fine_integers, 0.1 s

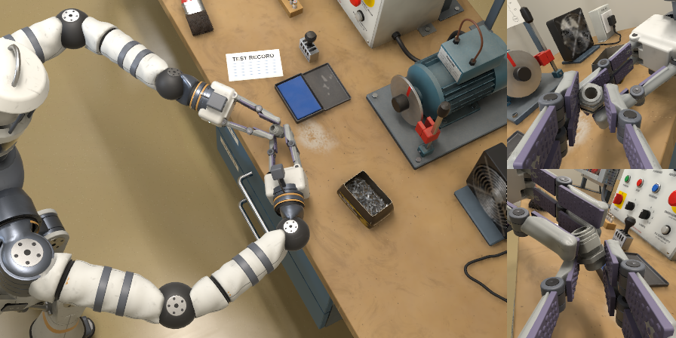R 636 -172 75, 39 91 -11, 89 -34 30, 23. L 618 -147 100, 62 -78 -8, -75 -56 -35, 23. Camera 194 -847 1601, 21 38 -90, 89 -46 1
63553,-17197,7549,-14824,-13423,-16250,2283,61798,-14743,10035,16689,-12211,18450,2332

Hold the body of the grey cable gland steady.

63531,-17180,7556,-14822,-13419,-16252,0,61793,-14738,10025,16672,-12220,18457,3552
